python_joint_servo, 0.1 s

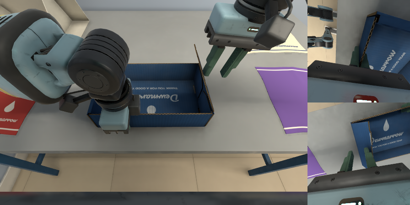R joints 134 39 -76 111 -75 100 -105, 467 -142 141, 0 11 -99, 0 99 11, 31. L joints 126 28 -87 125 91 -92 7, 391 74 19, 1 0 -100, 100 1 1, 2. Torso joints 257. Base. Head 0 56. Camera 229 0 364, 56 0 -83, 0 -100 0
right.servo_j([2.341, 0.684, -1.320, 1.942, -1.309, 1.740, -1.833])
right.gripper.move(0.031)
left.servo_j([2.202, 0.493, -1.526, 2.180, 1.591, -1.605, 0.124])
left.gripper.move(0.002)
torso.move(0.257)
base.move(0.000, 0.000, 0.000)
head.move(0.000, 0.979)

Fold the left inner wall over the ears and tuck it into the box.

right.servo_j([2.301, 0.708, -1.310, 1.966, -1.325, 1.685, -1.841])
right.gripper.move(0.050)
left.servo_j([2.193, 0.497, -1.532, 2.181, 1.581, -1.596, 0.121])
left.gripper.move(0.000)
